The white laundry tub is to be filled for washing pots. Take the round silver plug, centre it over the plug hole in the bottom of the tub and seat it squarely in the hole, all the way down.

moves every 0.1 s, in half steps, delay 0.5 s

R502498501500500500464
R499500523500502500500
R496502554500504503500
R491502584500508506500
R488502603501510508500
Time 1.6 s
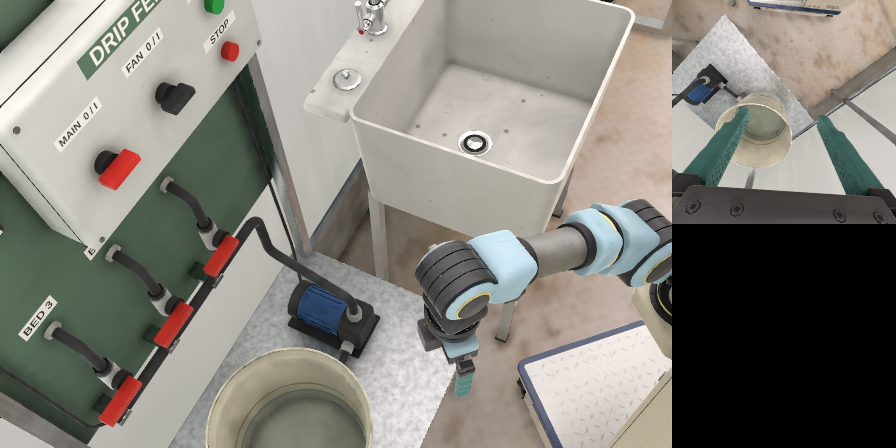C556 R514731344500600500529500404080e583713380

R488504613501512508500
R489504614502514510500
R486506612502516510500
R486506612504516511500
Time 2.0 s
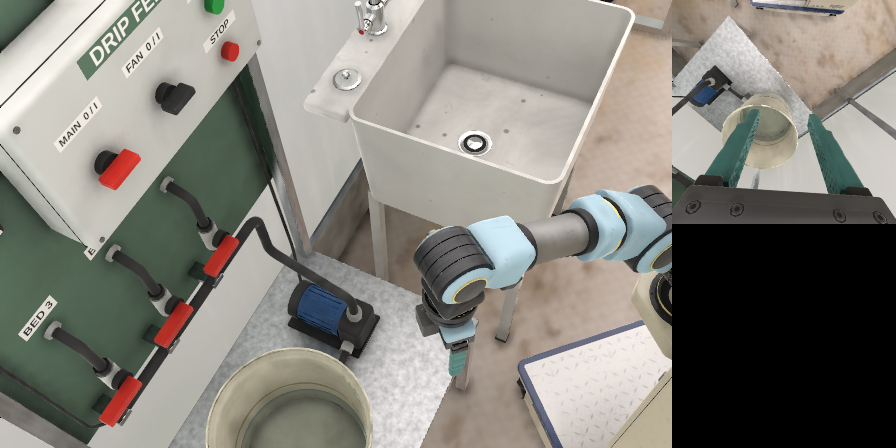C556 R514732352499600501527501404052e586710383

R487506615504516511500
R487506615502518513500
R485508613502518513500
R486508612502518513500
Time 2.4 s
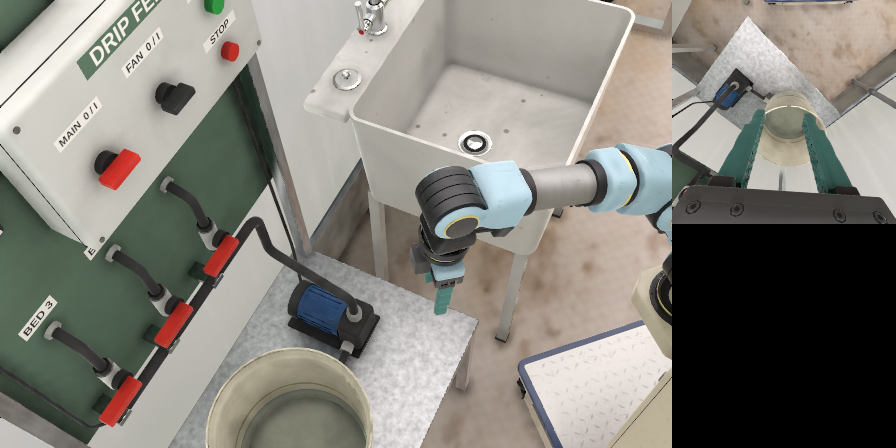C556 R511733375493600502517503402044e596702395

R485510613502520513500
R486508612504520514500
R484510612504520514500
R482510614504520514500
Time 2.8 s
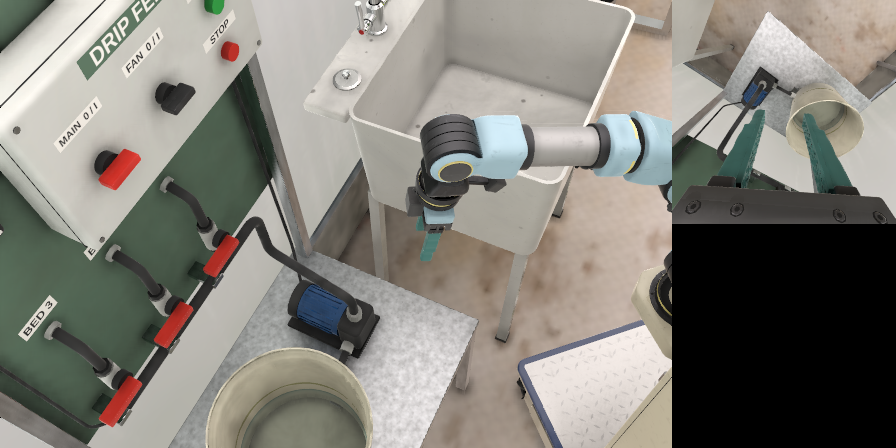C556 R508735400485599505504505400044e603699403

R482512614502522513500
R484512612501522514500
R484514612503520515500
R482514614504520514500
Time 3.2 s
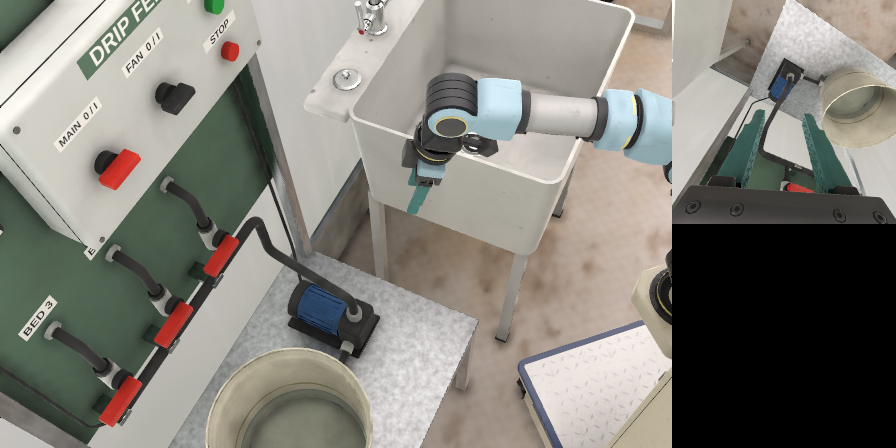C556 R505737424477597509489507401044e607697408

R481516612504520514500
R480518609502520513500
R482518611502520513500
R479520611502518513500
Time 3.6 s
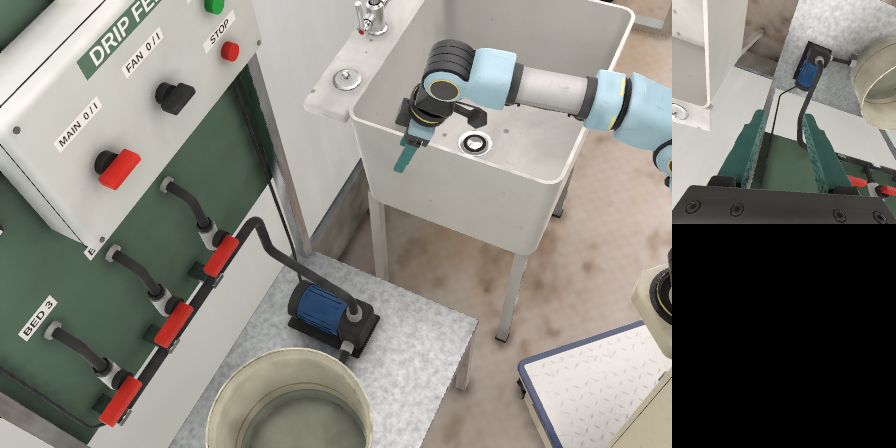C556 R502740448469594515473506404044e606698413

R479522611504516511500
R479524611504516511500
R477528607504516511500
R476530606504516511500
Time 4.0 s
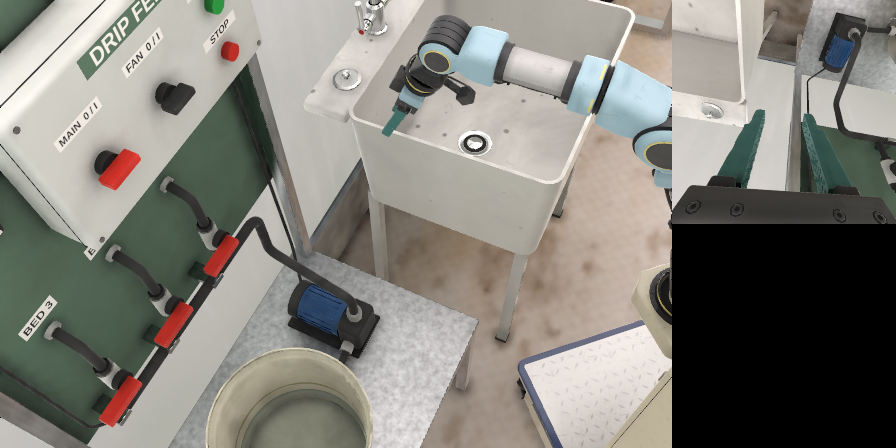C556 R498744473464591522459505409044e602700418

R473536606502514510500
R471540602501512508500
R471546593502510507500
R470548582502506507500
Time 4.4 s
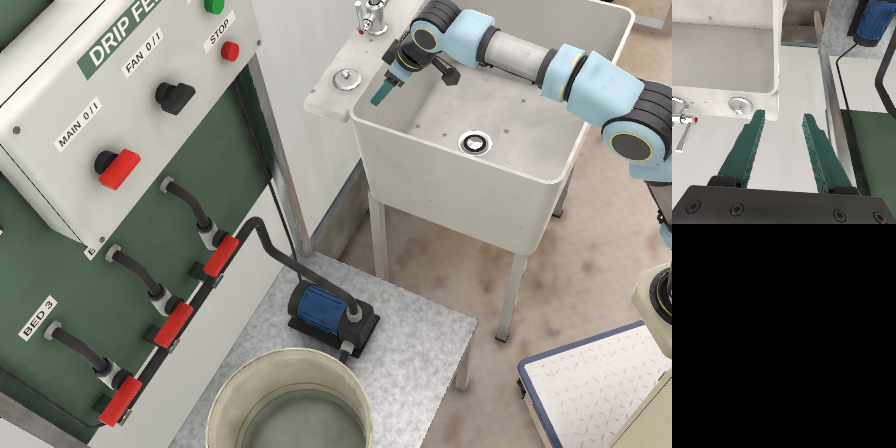C556 R493749496460587528448503415044e594705427

R471546568
R473544553
R477538536
R482532524
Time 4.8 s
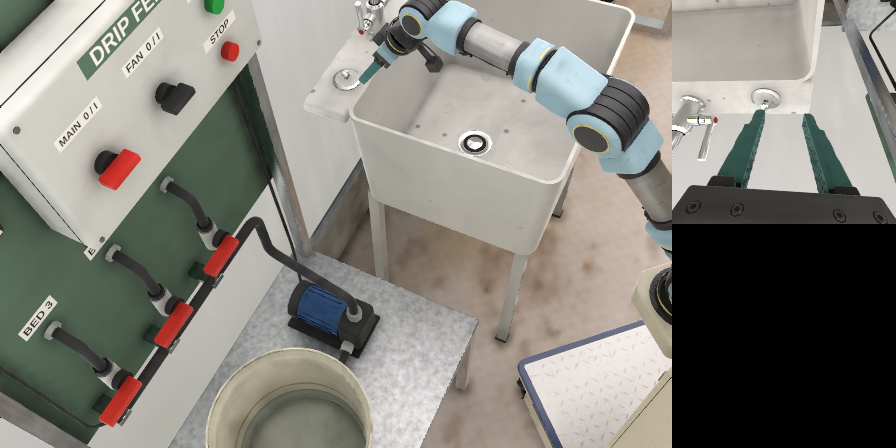C556 R488758518457584533439501421044e585714438

R487520512
R495508503
hold
hold
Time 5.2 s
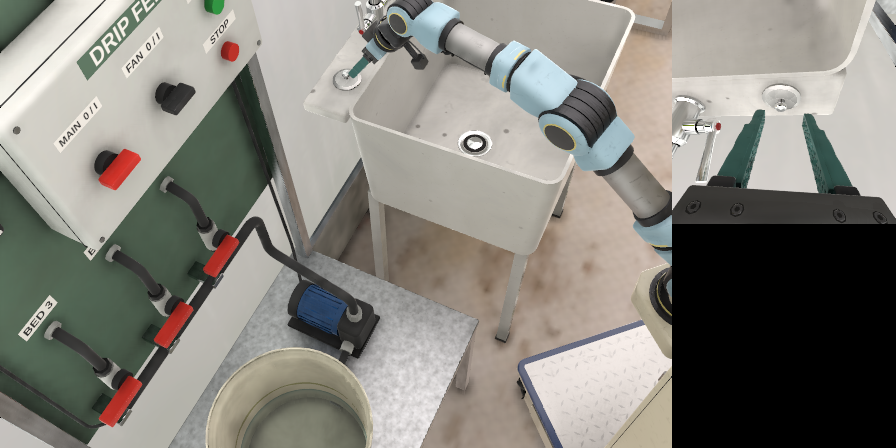C556 R482768532456583534438500422044e577726450

hold
hold
hold
R501494498
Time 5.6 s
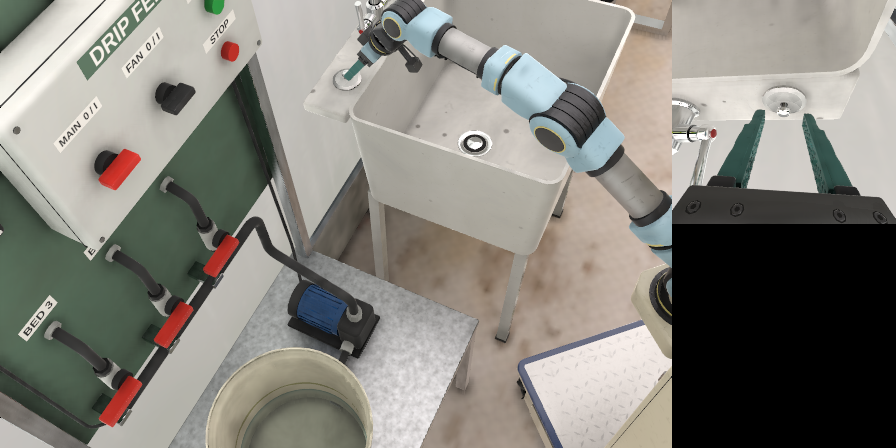C556 R479772534456583535438500422044e574731453

hold
R501496498
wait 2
R492504506
R484512513
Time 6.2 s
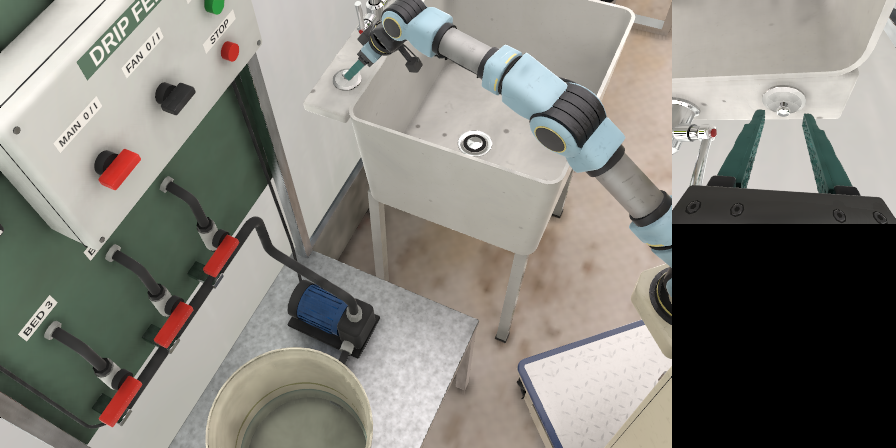C556 R479771534456583535438500421044e574731453

R480522514
R481524516
R484524513
R488522511500502500490
R491514508
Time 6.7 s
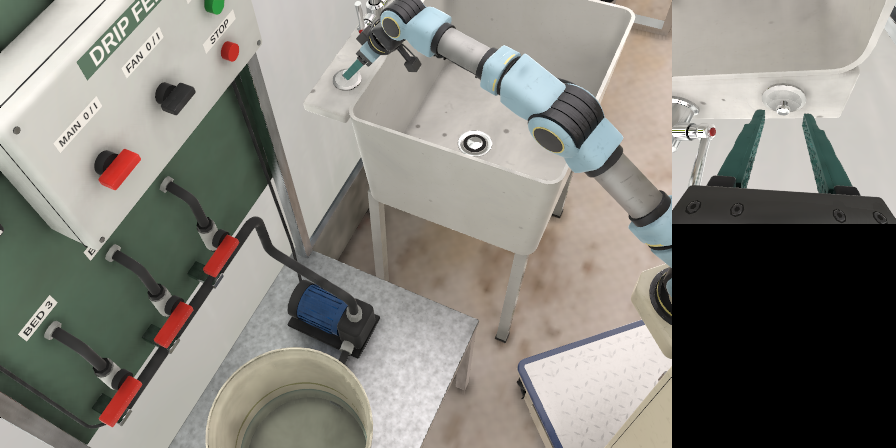C556 R478772535456583535438500421044e574732453

R493512505
hold
hold
R500496500
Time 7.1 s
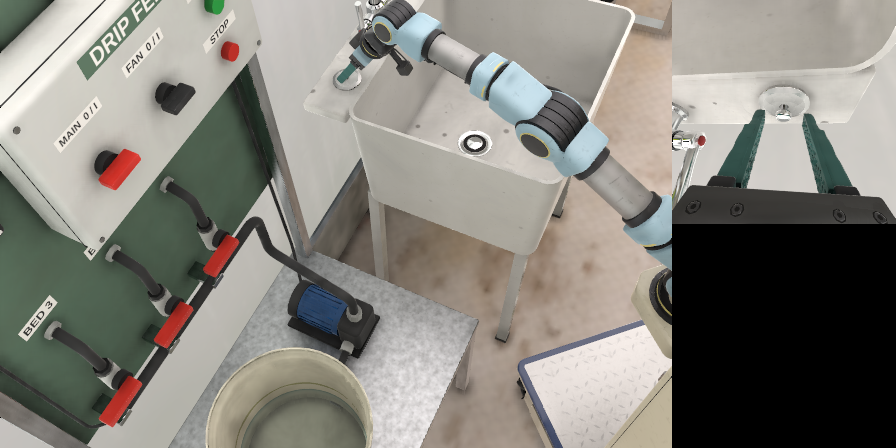C556 R474778538456583535438500422044e570740458

R500498500500500500466
hold
hold
hold
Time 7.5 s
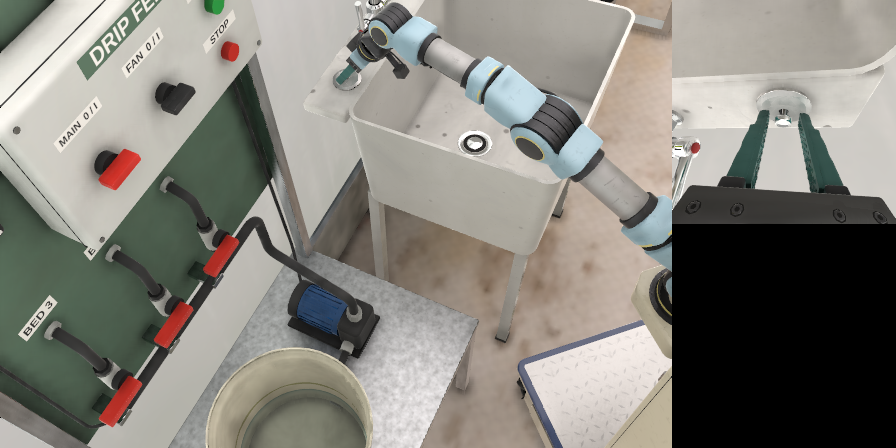C556 R473780539456583535437500422034e568744459

hold
hold
hold
hold
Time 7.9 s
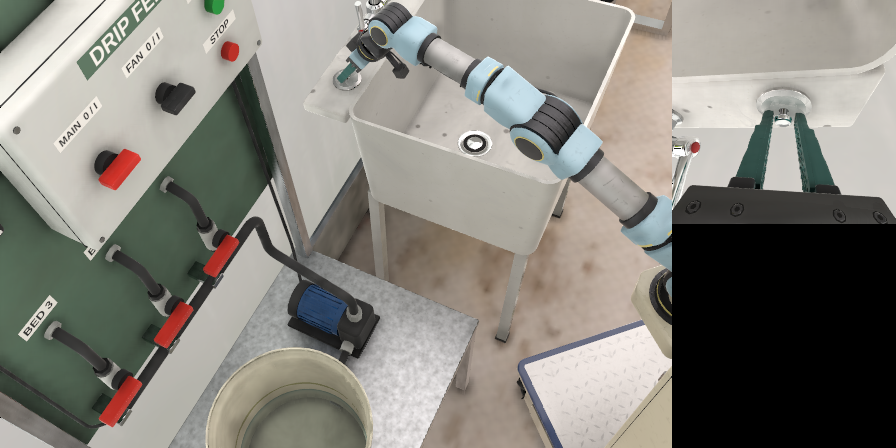C556 R473780539457583535437500422021e568745460

R516480500
R533462502
R558454502
R581466503500504500500
R598480505500508500500
R608500508500510500500
R608520508500510500500e560432464
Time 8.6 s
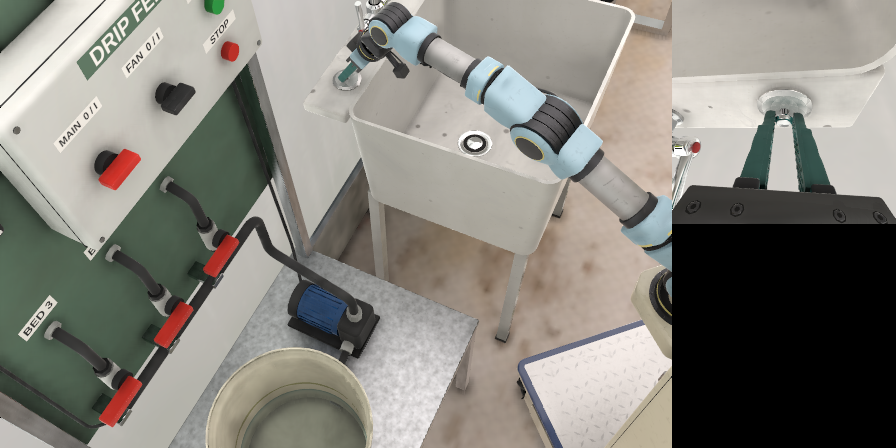C556 R474779539457583535437500422019e569743459

R607534510498510499500
R600546509500510497500
R596554511500512497500
R590564511500514500500
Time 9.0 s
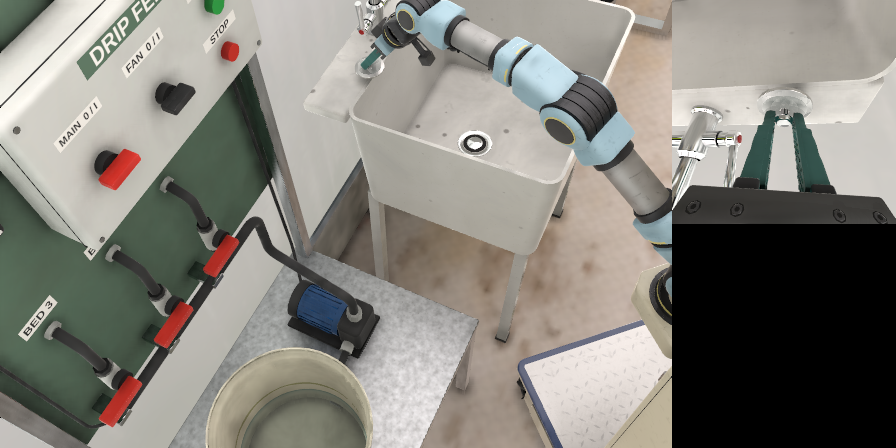C556 R490772540457583536435500424019e580725453

R586572513500514500500
R577578511500512500500
R570580510498512499500
R565586510498512499500
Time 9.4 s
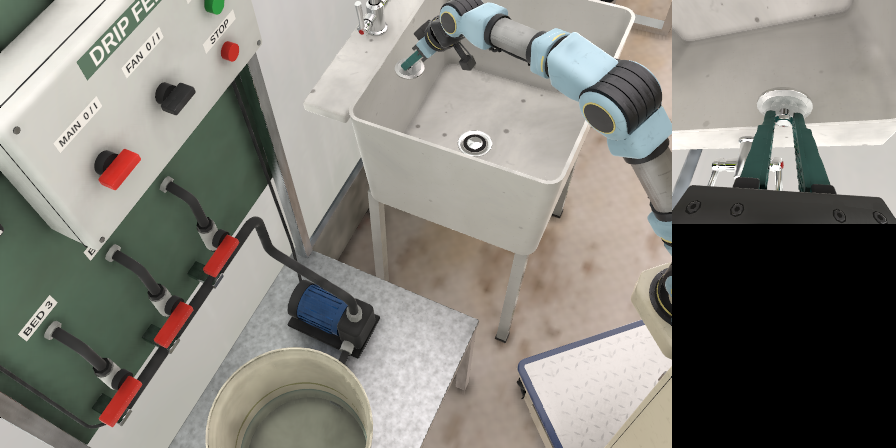C556 R512779542460583539430500429019e593713447

R558592510500510500500
R553596511500510500500
R548596509500510500500
R539592507500510500500
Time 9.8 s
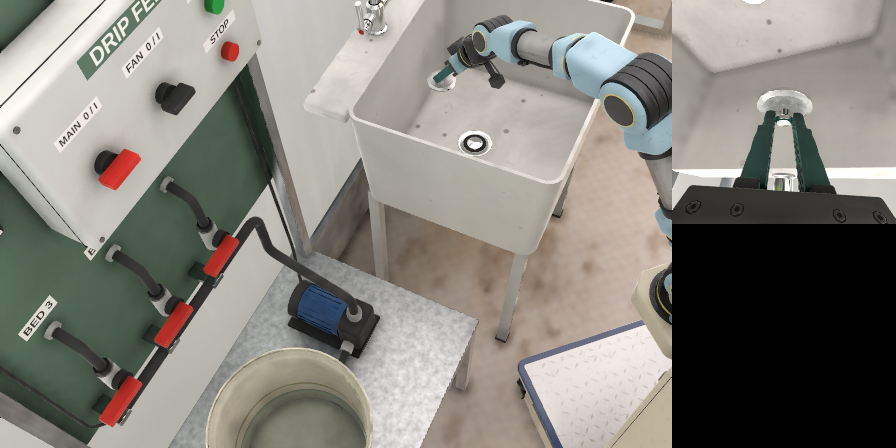C556 R530794544464583543424500436019e599709446

R532584506500508500500
R522574505
R516564503500502500500
R510552501
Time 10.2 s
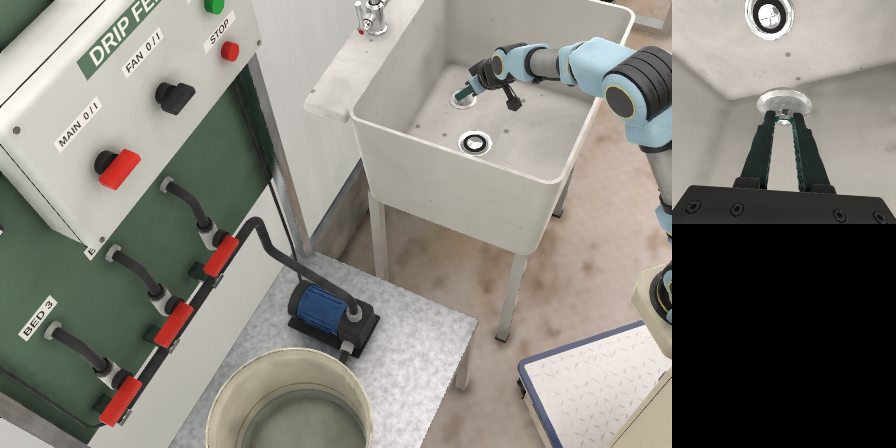C556 R543814546467583545419500442019e601711452

R506538500
R504520501
hold
R501498498
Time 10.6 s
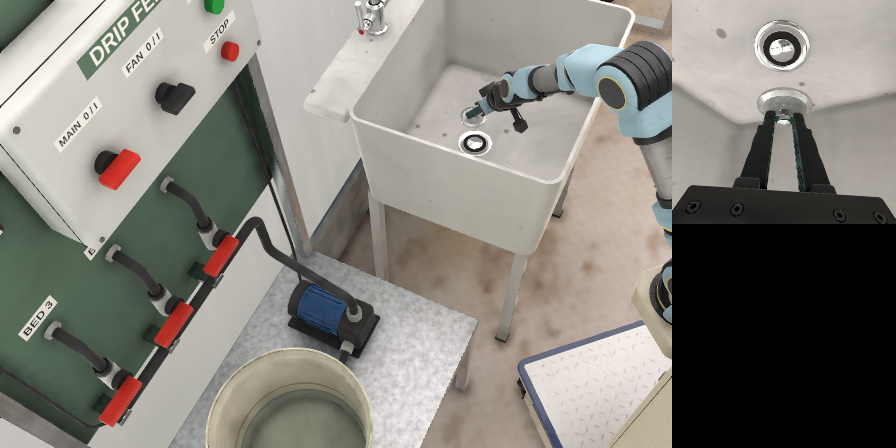C556 R550833548470583547415500447019e601717461

hold
R501500498
R503520500
R504542501
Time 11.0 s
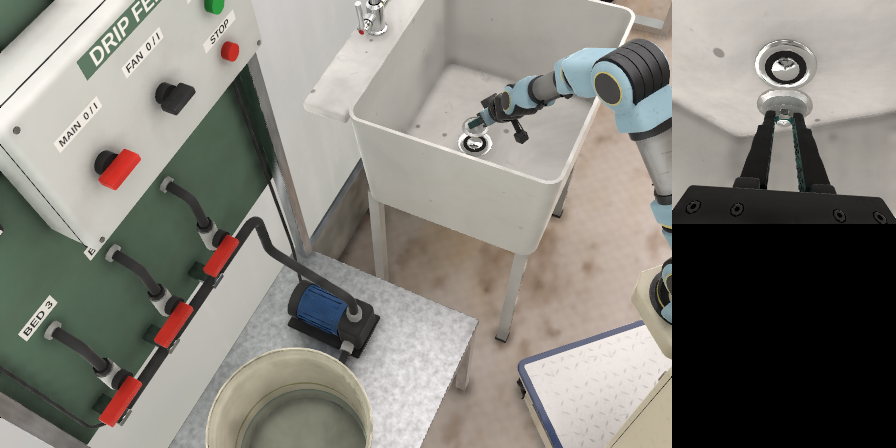C556 R551842548470583547415500447019e601721467

R504550501
R501546498
R501538498
R500528500
R500520500
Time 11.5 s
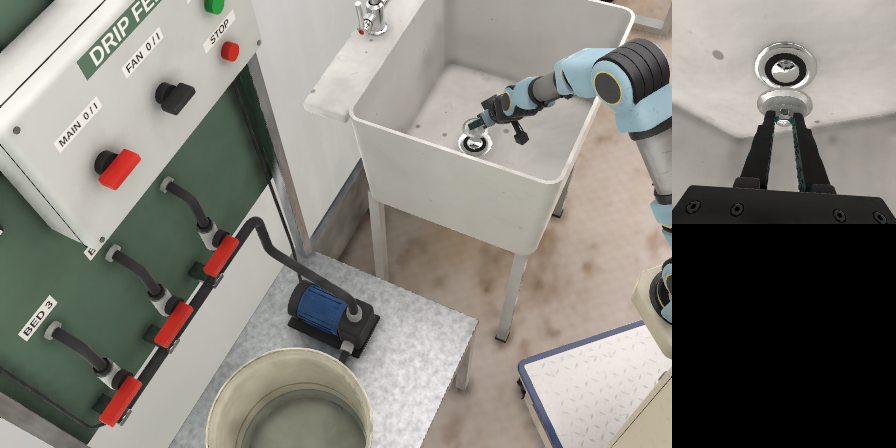C556 R551843548470583547415500447019e601722468

R500514500
R501510498
R501508498
hold
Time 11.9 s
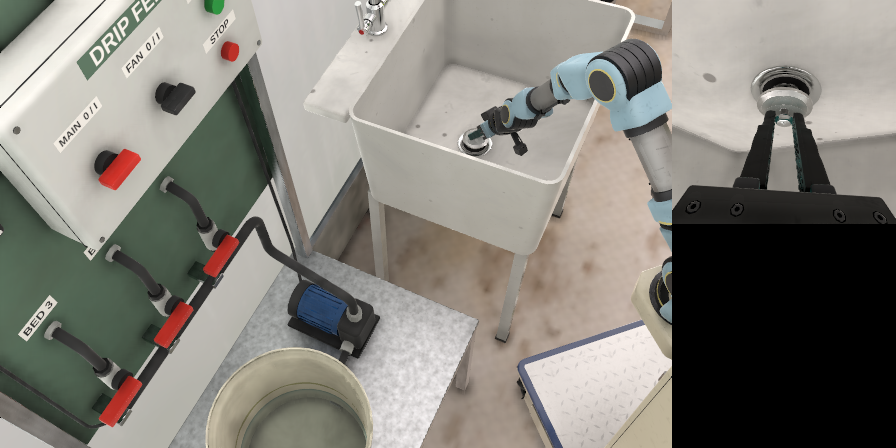C556 R552854548470583547415500447019e601728474

hold
R501502498
R501500498500500500516
hold
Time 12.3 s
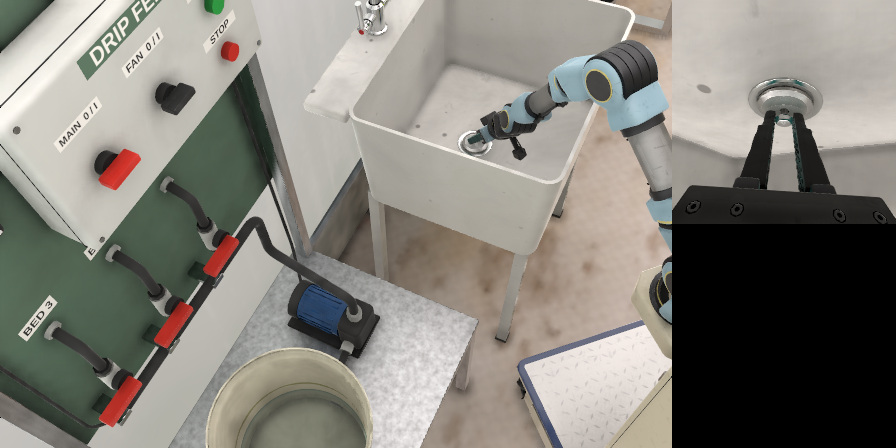C556 R552858548470583547415500447019e601730476

hold
hold
R500494500500500500504
R501476498
R504456495
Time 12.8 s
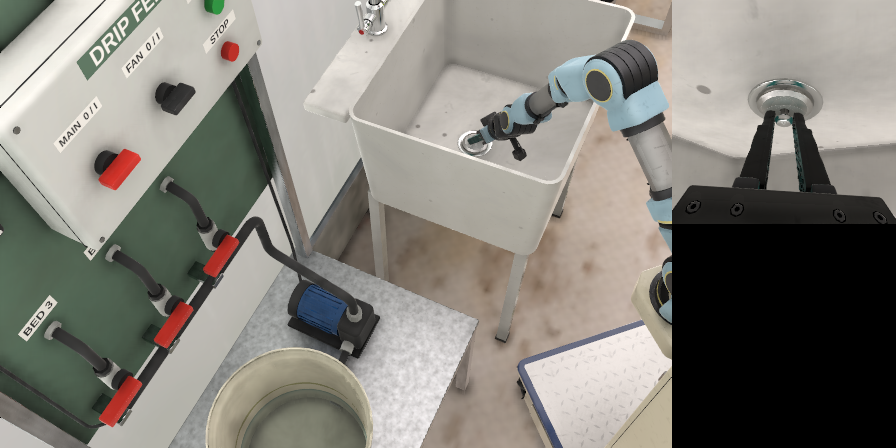C556 R552858548470583548415500447025e601730476

R506436490
R509422487
R510412482
R513410479
